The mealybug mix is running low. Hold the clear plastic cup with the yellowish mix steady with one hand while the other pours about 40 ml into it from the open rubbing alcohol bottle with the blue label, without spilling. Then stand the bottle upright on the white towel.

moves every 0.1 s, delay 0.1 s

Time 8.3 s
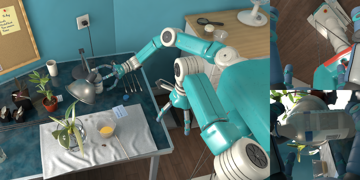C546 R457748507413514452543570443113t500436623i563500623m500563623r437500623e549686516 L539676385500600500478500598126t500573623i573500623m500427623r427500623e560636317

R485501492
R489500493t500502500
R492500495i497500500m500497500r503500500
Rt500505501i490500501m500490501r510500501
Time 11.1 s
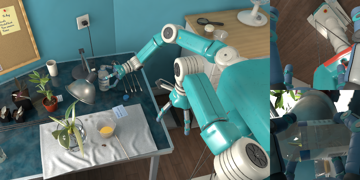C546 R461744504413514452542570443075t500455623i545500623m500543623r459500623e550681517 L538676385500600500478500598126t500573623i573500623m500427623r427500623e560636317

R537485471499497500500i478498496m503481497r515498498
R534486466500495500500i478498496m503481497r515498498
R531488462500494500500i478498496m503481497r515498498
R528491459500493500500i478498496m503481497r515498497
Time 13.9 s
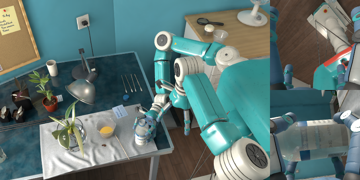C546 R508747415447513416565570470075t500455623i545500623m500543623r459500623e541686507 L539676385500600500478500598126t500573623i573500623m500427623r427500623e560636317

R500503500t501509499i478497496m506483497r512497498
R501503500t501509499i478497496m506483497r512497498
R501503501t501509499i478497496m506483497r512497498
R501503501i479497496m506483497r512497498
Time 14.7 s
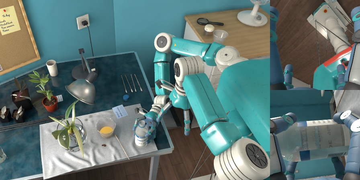C546 R508749414447513416565570470074t500455623i545500623m500543623r458500623e540688507 L538677385500600500478500598126t500573623i573500623m500427623r427500623e560636317

Rt501509499i478497496m507483497r512497498
Rt501509499i479497496m507483497r511496498
Rt501508500i482497497m505486498r510497499 Lt500497500i497500500m500503500r503500500
R501499501t500503500i492499500m502494500r504499500 L500502500502499500500t500495500i495500500m500505500r505500500
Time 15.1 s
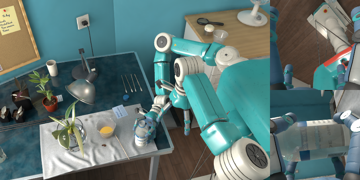C546 R508749414447513416565570470074t500455623i545500623m500543623r458500623e540688507 L539676385500600500478500598126t500572623i572500623m500428623r428500623e560636317

Rt500499500i501500500m500501500r499500500 L499506500505498500500t500496501i497500501m500503501r503500501
Rt500498500i502500500m500502500r498500500 L498511500509497500500t500488503i481500504m500519504r519500504
Rt500497500i503500500m500503500r497500500 L496515501511496501500t500499501i497500501m500503501r503500501
Rt500496500i503500500m500503500r496500500 L494519501513495501500t500489502i482500503m500518503r518500503
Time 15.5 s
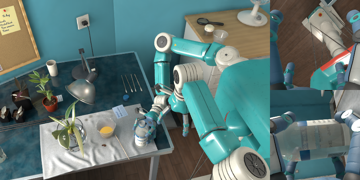C546 R508749415447513416565570470079t500453623i548500623m500546623r456500623e541688507 L538681385500599510475490596113t500564625i563500626m500437626r437500625e559639313

Rt500490500i510500500m500511500r487500500 L494522502514495501500t500505498i507500497m500493497r493500497
Rt500482500i520500499m500521499r478500499 L494524501515494501500t500498500i496500500m500504500r504500500
Rt500479500i524500499m500527498r474500499 L494524501515494501500t500507498i511500497m500489497r489500497
Rt500485500i517500499m500519499r481500499 L494525502515493501500i507500498m500493498r493500498
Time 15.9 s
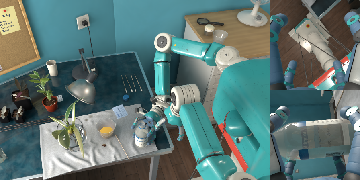C546 R508749415447513416565570470106t500440624i560500624m500559623r441500624e541688507 L534691387497595531467470589110t500564625i560500625m500440625r440500625e557649303

Rt500494500m500509500r490500500 L494525502514493501500
R504497505t500497500i501500500 L494524502514493501500
R508495512 L494523502514493501500
R513491520 L495522503514493501500
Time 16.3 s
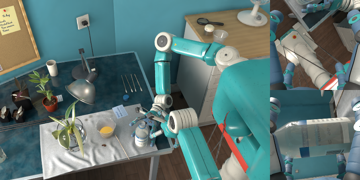C546 R509749416447514416565570470126t500428623i573500623m500573623r426500623e541688508 L531702388491586550458451576121t500568624i567500623m500433623r433500623e558661293

R516485524t500502500i496500500m500497500r503500500 L495521503515493500500
R514481520501501499500t500505500i494500500m500495500r506500500 L495520503515493500500
R511479512502502498500i494500500m500495500 L494520503514492500500
R506475510503505498500t500504500m500496500r504500500 L495519503514492500500
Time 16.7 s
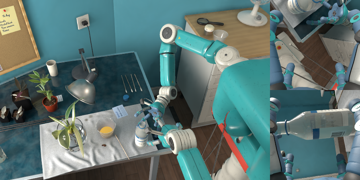C546 R515743425446515417566569470125t500431624i568500623m500569623r431500624e548681515 L528711390485573567451436559121t500568624i567500623m500433623r433500623e560675286

R502470514505508497500i495500501m500495501r504500501 L495518503514493500500
R496472517507510496500t500500499i500500501m500499500r501500500 L496517503514493500500
R490477517508512496500t500502500i494500501m500494501r505500501 L496516503514492500500
R484484516508513495500t500500499i502500500m500501500r500500499e508477503 L496516503514492499500
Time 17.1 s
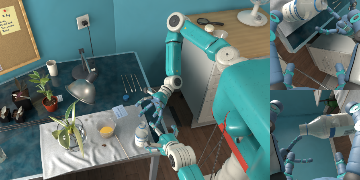C546 R513730432435526429565569466118t500433623i565500624m500565624r435500624e557667523 L525720391475555580444425535121t500568624i567500623m500433623r433500623e565692281

R479489515509513493500t500501500r499500499 L496517503514492499500
R476494513509513492500i503500499m500503499 L496517504514492500500
R475499511508512491500 L497517504514492500500
R474502508508511490500 L497517505513491499500
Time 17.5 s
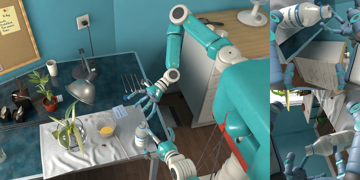C546 R504728438427540444565566463118t500434623i566500623m500566624r434500623e557661522 L523727393467539586441421514121t500568624i567500623m500433623r433500623e570705281

R473504505508511489500 L498518506513491499500
R472507501508510487500 L499517508513490499500
R473509497508508486500 L499517508512489498500
R474509493507507486500e472481466 L500516509510489497500
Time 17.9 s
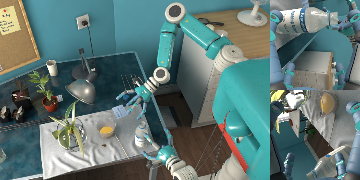C546 R492731440429559461571558460118t500434623i566500623m500566623r434500623e550655515 L522735396455523586439422489121t500568624i567500623m500433623r433500623e581725287

R476509490507507486500 L500515509509488497500
R479509489506506488500 L500512508508489497500
R482509489505505490500e481494471 L500509506505490497500
R486507490503503492500e485499477 L499506505503492498500e527520530
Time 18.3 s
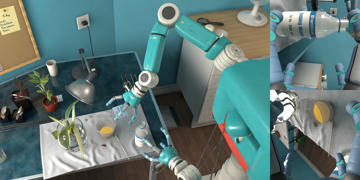C546 R482736436439575473577548458118t500434623i566500623m500566623r434500623e539648500 L521741399442515580439427469121t500568624i567500623m500433623r433500623e596742300

R490506492502502493500e489500482 L499504504503494498500e522515525
R494503495501502496500 Le512508514
hold
hold
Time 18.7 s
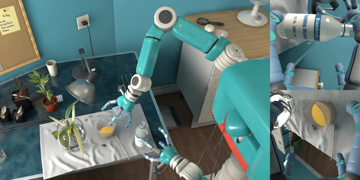C546 R478739433445580477580542457118t500434623i566500623m500566623r434500623e534647492 L520743400437514576439430462121t500568624i567500623m500433623r433500623e605749310

hold
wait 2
R501500501 L501498500500499500500
hold
hold
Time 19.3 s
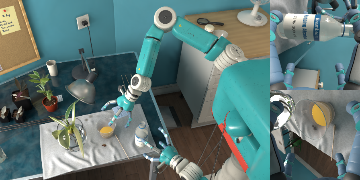C546 R478739433445580477580543457118t500434623i566500623m500566623r434500623e534648492 L520743400437514576439430462121t500568624i567500623m500433623r433500623e606749310

L501498500
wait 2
R498502499 L498501502
R495507497 L494504504
R491513496 L489505508e492498509
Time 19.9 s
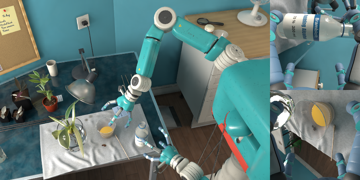C546 R477740433445580477580543457118t500434623i566500623m500566623r434500623e533648492 L520743400436514576440430462121t500568624i567500623m500433623r433500623e606749311

R488516495t500503500i497500500m500497500r503500500 L487505512t500497500i498500500m500502500r502500500e490497513
R487518494t500504501i495500501m500495501r505500501 L486504515t500495500i496500500m500504500r504500500e487495514
R486519493t500503500i498500500m500498500r502500500 L485504516i496500500m500504500r504500500e485494514
R487518494i498500500m500498500r502500500 L486503515t500497500i496500500m500504500r504500500e485494514
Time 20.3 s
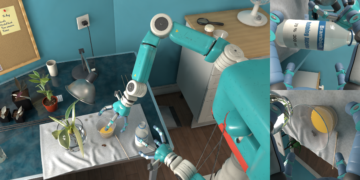C546 R472747431445580477580543457114t500436623i564500623m500564623r436500623e529654487 L515746405436514576440430462117t500565624i565500623m500435623r435500623e601748316

R490515495t500504500i493500501m500493501r507500501 L489502514t500498500i496500500m500504500r504500500e488495512
R493510496t500503500i497500500m500497500r503500500 L492501511t500498500e491495510
R495507497t500502501i495500501m500495501r505500501 L494500508t500498500e493496507
R497503499t500499500i501500499m500500499r499500499 Lt500499500i497500500m500503500r503500500e496498504
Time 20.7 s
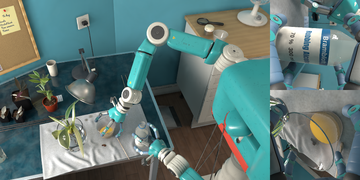C546 R467754428445580477580543457106t500440623i559500624m500559624r441500624e526660482 L509747411436514576439430462109t500562624i561500623m500439623r439500623e596745321

Rt500501500i497500500m500498500r502500500 L500499501i499500500m500501500r501500500
R501498500t500500499i502500499m500501499r499500499 Lt500499500i496500500m500504500r504500500
Rt500502500i499500500m500499500r501500500 Li499500500m500501500r501500500
Rt500510500i491500500m500490500r509500500 Lt500491500i491500500m500509500r509500500
Rt500512500i488500500m500488500r512500500 Lt500489500i489500500m500511500r511500500
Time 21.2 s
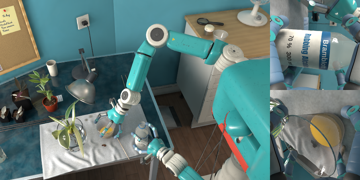C546 R466755428445580477580543457104t500441623i558500623m500558623r442500623e526661482 L508747412436514576439430462104t500560624i557500623m500443623r443500623e595745322

Rt500511500i489500500m500489500r511500500 Lt500489500i489500500m500511500r511500500
Rt500507500i489500500m500489500r511500500 Lt500493500i489500500m500511500r511500500
Rt500492500i488500500m500501500r499500500 Lt500495500i488500500m500512500r512500500
Rt500494500i499500500m500499500r501500500 Lt500495500i501500500m500499500r512500500
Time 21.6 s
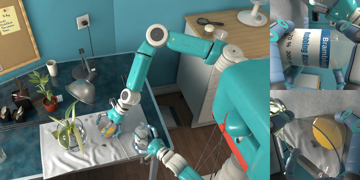C546 R466755428445580477580543457084t500451623i546500623m500548623r452500623e526661482 L508747412436514576439430462082t500548624i547500623m500452623r455500623e595745322

Rt500499500i496500500m500494500r506500500 Lt500504500i499500500m500501500r501500500
Rt500507500i490500499m500488499r513500499 Lt500500499i492500499m500507499r504500499
Rm500488499 Lt500497499i486500498m500513498r508500498
Li487500499m500512499r510500498
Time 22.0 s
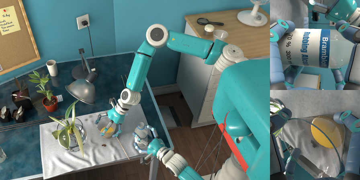C546 R466756428445580477580543457086t500447623i546500624m500547623r454500623e526661482 L508747412436514576439430462084t500550624i548500624m500452623r457500624e595745322

R500500500501500496500i489500498
R499500500503500493500e496489481
R499499499503500495500
hold
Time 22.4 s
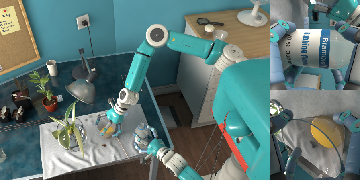C546 R466756428449583478582539458084t500449623i545500623m500547623r455500623e525658478 L508747412436514576439430462081t500548623i546500623m500454623r459500623e595745322

R501499501500500499500
hold
R501499500
Rm501488499r509501500 Li488500499m500511499
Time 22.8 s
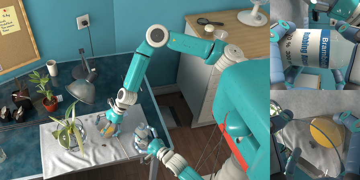C546 R466756428451584479583538458084t500449623i545500623m500547623r455500623e525657476 L508747412436514576439430462081t500548623i546500623m500454623r459500623e595745322

R501498500t500505500i488501499m501488499r510501499 L500494499t500496500i487500498m500512499r509500499
R501497500r510501499e501502505 L499488497
R501493500500499500500i488501498r510501499e502502509 L497481492499501501500
R502487499500498500500e504498512 L494477485
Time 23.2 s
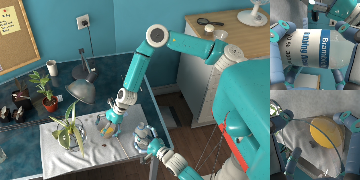C546 R466756428451585479583538458083t500449623i545500623m500547623r456500623e525657476 L508745412436514576439430462080t500548623i546500623m500454623r460500623e595745322

R507480495500493500500e505492511 L490476476498501502500
R513476491500487500500i488501499m501488499r509501500e506487510 L487477470497501502500
R516478488500483501500i488501499m501488499r509501500e507488512 L488479471494501503500
R518485487500481501500i488501499m501488499r510501500e505489506 L489483474491501504500
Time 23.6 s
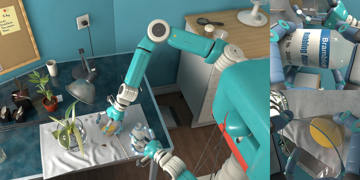C546 R469749426454585474587538467083t500450623i545500623m500547623r456500623e527654481 L503736402437515576440428466080t500548623i546500623m500454623r460500623e589741312

R520490486500481500500i488501498m501488498r510501499e503493503 L490487476489501504500m501512499
R522492485500481500500i488501498m501488498r510501499e502497503 L491488477486501505500m501512499
R523495484500482500500i488502498m502488498r510502499e502501506 L491489479484501506500m501512499
R524496483500483500500i488502498m502488499r509502499e501503505 L492490480483501506500m501512499
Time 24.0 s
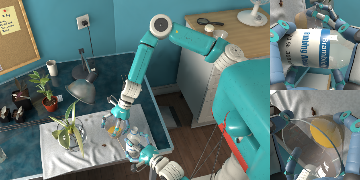C546 R477744419462584462592538493083t500450623i545500623m500546623r456500623e529651484 L499731391437524574445419479080t500548623i546500623m500454623r460500623e583734302

R525498483500484500500i488502498m502488499r509502499 L493490481482500506500m501512499
R525499483500485500500i488502498m502488499r509502499 L494491483482500507500m501512499
R524500483500488500500i488502498m502488499r509502499 L495493486482500506500m501512499
R523500484500491500500i488502498m502488499r509502499 L495494487482500506500m501512499
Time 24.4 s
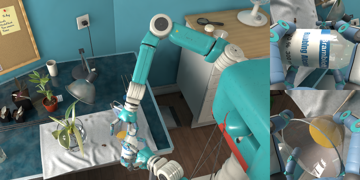C546 R488744411473585454591538516083t500450623i545500623m500546623r456500623e529651484 L495727382435537566453412503080t500548623i546500623m500454623r460500623e577726295

R521500485500493500500i488502499m502488499r509502500 L496496489482501507500m501512499
R519500487499495500500i488502499m502487499r509502500 L497498490482500507500m501512499
R517500489499497499500t500504500i488502499m502487499r509502500 L498501492483500506500m501512499
R514500491500498499500i487502498m502487499r509502499 L499502494483500506500m501512499
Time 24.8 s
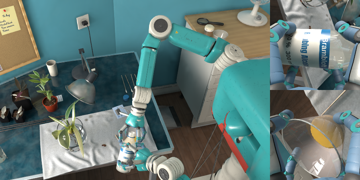C546 R497744404478584451589538526083t500450623i545500623m500546623r455500623e528652482 L493727377431547555462412527080t500548623i546500623m500454623r460500623e573719292

R509499494i487502498m502487499r509502499 L500505495482500506500m501512499
R505499497i487502498m502487498r509502499 L501507497482500506500m501512499
R503499499i487502499m502487499r509502500 L501509498484500506500m501512499
Ri488502499m502487499r509502500 L501508499486500506500m501512499
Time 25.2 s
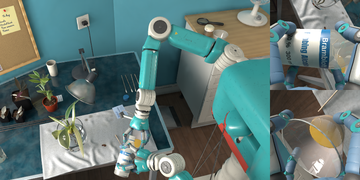C546 R501745401480585451589537528083t500450623i544500623m500546623r456500623e527653481 L492730374426553541470419550080t500548623i546500623m500454623r460500623e570716293

Ri488502499m502487499r509502500 L501507499488500504500m501512499
R500498500500500501500i487502498m502487498r509502499 L501506500491500503500m501512499
Ri487502498m502487498r509502499 L502503501495500502500m501512499
R501498501i487502498m502487498r509502499 Lt500492500i483500498m500516498r514500498
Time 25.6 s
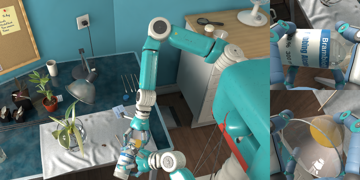C546 R501745401479584450588538528083t500450623i545500623m500546623r456500623e527654481 L492734374422555531476428565080t500548623i546500623m500454623r460500623e569715295

Ri488502499m502488499r509502500
Ri488502499m503488499r508502500 L501498500
Ri488502499m503487499r508502500
Rt500503500i487502498m503487498r509502499
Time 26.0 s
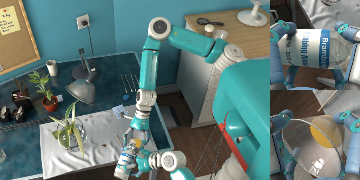C546 R501745401479584451588538528083t500450623i545500623m500546623r455500623e527654481 L492734374422554531476428565079t500547623i545500623m500454623r460500623e569715295

Ri487502498m503487498r509503499 Lt500492499m500516498
Ri487503498m503487498r509503499
Ri488503499m503488499r508503500
Ri488503499m503488499r508503500
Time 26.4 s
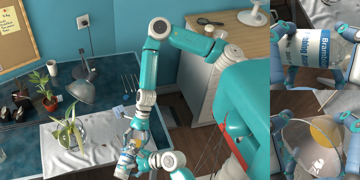C546 R501745401479584451588538528083t500449623i544500623m500546623r456500623e527654481 L492734374422554531476428565079t500547623i545500623m500454623r460500623e569715295

Ri488503499m503487499r508503500
Ri487503498m503487499r508503500
Ri487503498m503487499r508503500
Ri487503498m503487499r508503500
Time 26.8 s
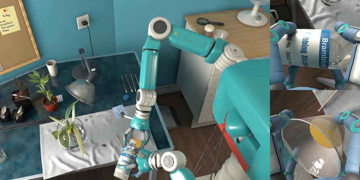C546 R501745401479584451588538528083t500449623i544500623m500546623r455500623e527654481 L492734374422555531476428565079t500547623i545500623m500454623r460500623e569715295

Ri488503498m503487498r508503499
Ri488503498m503487498r508503499
Ri488503498m503487498r508503499
Ri488503499m503488499r508503500
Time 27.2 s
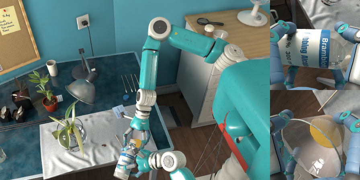C546 R501745401479584451588538528083t500449623i544500623m500546623r455500623e527654481 L492734374422554531476428565079t500547623i545500623m500454623r460500623e569715295

Ri488503499m503488499r508503500
Ri488503499m503488499r508503500
Ri487503498m503487499r508503500
Ri487503498m503486499r508503500
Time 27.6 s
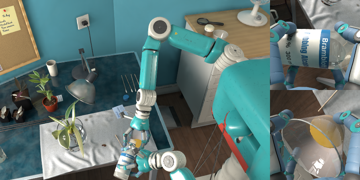C546 R501745401479584451588538528083t500449623i545500623m500546623r455500623e527654481 L492734374422554531476428565079t500547623i545500623m500454623r460500623e569715295

Ri487503498m503486499r508503500 L501496501497500501500
Ri488503498m503487498r508503499 L501491503492500503500e490486503
Ri488503498m503488498r508503499 L501488504489500504500e483473501
Ri488503498m503488498r508503499 L501489501489500504500e484471501
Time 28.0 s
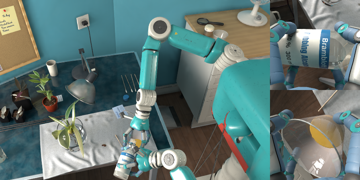C546 R501745401479584451588538528083t500449623i544500623m500546623r455500623e527654481 L492733374421555528477431569079t500547623i545500623m500454623r460500623e567713296

Ri488503499m503488499r508503500 L501491500490500503500e489478501
Ri488503499m503487499r507503500 L501493500493500503500e492485502
Ri488503499m503487499r507503500 L501495500496500502500e495490502
Ri487503498m503486499r508503500 L501496500497500501500e497494501
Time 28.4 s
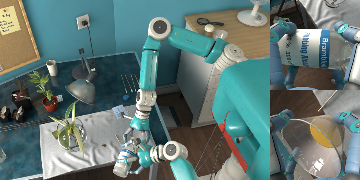C546 R501745401479584451588538528083t500449623i544500623m500546623r455500623e527654481 L492730375418554520481441578079t500547623i545500623m500455623r460500623e562703296

Ri487503498m503487499r508503500 L501496500e498496502
Ri487503498m503487499r508503500 L502497501498500500500e499498501
Ri488503498m504488498r508503499 Le499498501
Ri488503498m504487498r508503499 L501498501499500501500
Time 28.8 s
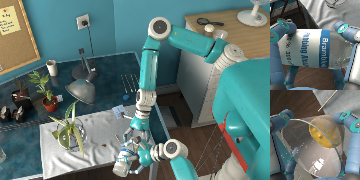C546 R501745401479584451588538528083t500449623i544500623m500546623r455500623e527654481 L492729375418554518481444580079t500547623i545500623m500455623r460500623e561701297

Ri488503498m504487498r508503499 L501497500499500501500
Ri488503499m504488499r507503500 L501497500
Ri488503499m504488499r507503500
Ri488503499m504488499r507503500 L501497500499500501500
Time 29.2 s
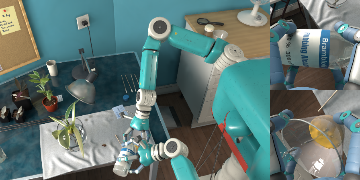C546 R501745401479584451588538528083t500449623i544500623m500546623r455500623e527654481 L492728375417553518481444581079t500547623i545500623m500455623r460500623e561700297

Ri487503498m504487499r507503500
Ri487503498m504487499r507503500
Ri487503498m504487499r507503500
Ri488503499m504487499r507503500
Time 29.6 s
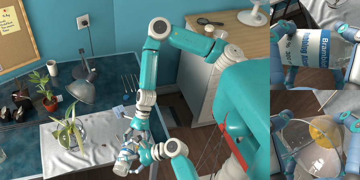C546 R501745401479584451588538528083t500449623i544500623m500546623r455500623e527654481 L492728375417553517482445581079t500547623i545500623m500455623r460500623e561700297

Ri488503499m504487499r507503500
Ri488503498m504487498r507503499
Ri487503498m504487499r507503500
Ri487503498m504487499r507503500 L501498500499500500500
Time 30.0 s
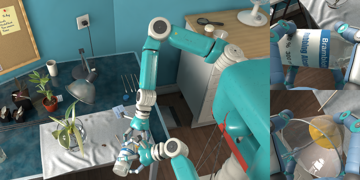C546 R501745401479584451588538528083t500449623i544500623m500546623r455500623e527654481 L492728375417553517482445581079t500547623i545500623m500455623r460500623e561700297

Ri488503498m504488498r507503500 L501497500e498495501
Rt501503500i488503498m504487498r507503499 L501497501499500500500e498495501
Ri488503498m504487498r507504499 L501498500499500501500e499498501
Ri488503499m504488499r507504500 L501498500
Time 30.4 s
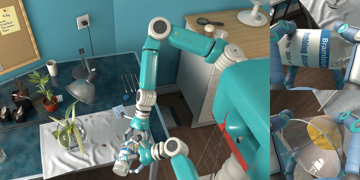C546 R501745401479584451588538528083t500449623i544500623m500546623r455500623e527654481 L492728375417553517482446582079t500547623i545500623m500455623r460500623e560699297

Ri488504498m504488498r507504500
Ri488504498m504488498r507504500
Ri487504498m504488499r507504500
Ri488504499m504487499r507504500
